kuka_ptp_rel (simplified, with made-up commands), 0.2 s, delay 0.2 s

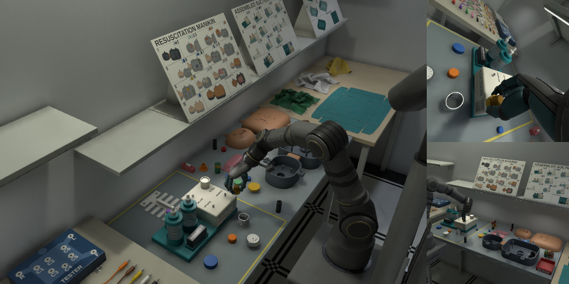R joints -23 22 -44 111 64 56 -106, 477 -13 124, -1 0 -100, 65 76 -1, 19, tips 13 24 104, 20 55 105, 5 56 105. Torso joints 515. Base. Camera -68 885 1018, 49 -68 -55, -81 -58 0

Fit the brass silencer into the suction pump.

PTP_REL {A1 0.93, A2 1.20, A3 0.96, A4 0.01, A5 1.27, A6 -0.48, A7 -1.32}
GRIP(4.6)
